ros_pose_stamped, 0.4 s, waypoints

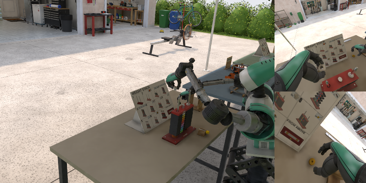R 581 -334 70, 0 0 -100, 97 -24 0, 50, tips 15 14 124, 24 79 125, 6 80 126, -10 40 66, -22 39 60. L 554 84 360, -11 -39 -91, -96 26 0, 20, tips 15 -29 124, 24 -65 125, 6 -64 125, -10 -43 56, -22 -42 51. Base. Camera 176 1552 907, 37 -85 -37, -91 -42 5
right_pose: {position: {x: 0.5806, y: -0.3342, z: 0.0700}, orientation: {x: 0.788, y: 0.615, z: 0.001, w: 0.002}}
right_gripper: {position: 0.0502}
right_thumb: {thumb_x: 0.0150, thumb_y: 0.0142, thumb_z: 0.1243}
right_index: {index_x: 0.0236, index_y: 0.0790, index_z: 0.1252}
right_middle: {middle_x: 0.0063, middle_y: 0.0799, middle_z: 0.1255}
right_ring: {ring_x: -0.0102, ring_y: 0.0403, ring_z: 0.0663}
right_little: {little_x: -0.0216, little_y: 0.0394, little_z: 0.0599}
left_pose: {position: {x: 0.5544, y: 0.0839, z: 0.3597}, orientation: {x: 0.594, y: -0.777, z: 0.126, w: 0.166}}
left_gripper: {position: 0.0202}
left_thumb: {thumb_x: 0.0148, thumb_y: -0.0291, thumb_z: 0.1242}
left_index: {index_x: 0.0237, index_y: -0.0646, index_z: 0.1255}
left_middle: {middle_x: 0.0058, middle_y: -0.0638, middle_z: 0.1247}
left_ring: {ring_x: -0.0099, ring_y: -0.0426, ring_z: 0.0559}
left_little: {little_x: -0.0221, little_y: -0.0415, little_z: 0.0507}
base: {forward: 0.0000, left: 0.0000, turn_left: 0.000}

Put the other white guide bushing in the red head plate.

right_gripper: {position: 0.0500}
right_thumb: {thumb_x: 0.0150, thumb_y: 0.0139, thumb_z: 0.1244}
right_middle: {middle_x: 0.0066, middle_y: 0.0796, middle_z: 0.1251}
right_ring: {ring_x: -0.0102, ring_y: 0.0405, ring_z: 0.0667}
right_little: {little_x: -0.0210, little_y: 0.0398, little_z: 0.0594}
left_pose: {position: {x: 0.5199, y: 0.0943, z: 0.3369}, orientation: {x: 0.594, y: -0.777, z: 0.126, w: 0.166}}
left_gripper: {position: 0.0057}
left_thumb: {thumb_x: 0.0160, thumb_y: -0.0386, thumb_z: 0.1220}
left_index: {index_x: 0.0229, index_y: -0.0591, index_z: 0.1235}
left_middle: {middle_x: 0.0065, middle_y: -0.0610, middle_z: 0.1231}
left_ring: {ring_x: -0.0100, ring_y: -0.0428, ring_z: 0.0558}
left_little: {little_x: -0.0218, little_y: -0.0415, little_z: 0.0506}
